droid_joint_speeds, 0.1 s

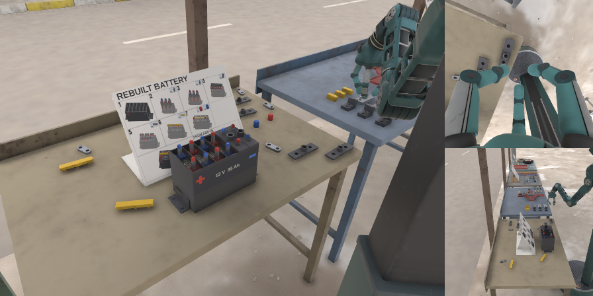R joints 10 27 103 22 -102 145, 526 -53 231, -7 -9 -99, -82 -56 11, 35, tips 0 -25 152, 22 13 153, -22 13 152. Torso joints 825. Base. Camera -461 327 664, 82 8 -57, 10 -100 1

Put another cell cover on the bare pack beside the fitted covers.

[0.03, -0.02, 0.05, 0.02, -0.03, -0.01, 0.76, 0.000, 0.000, 0.000, 0.000, 0.000, 0.000, 0.000, 0.000, 0.000, 0.000, 0.022, 0.000, 0.06]
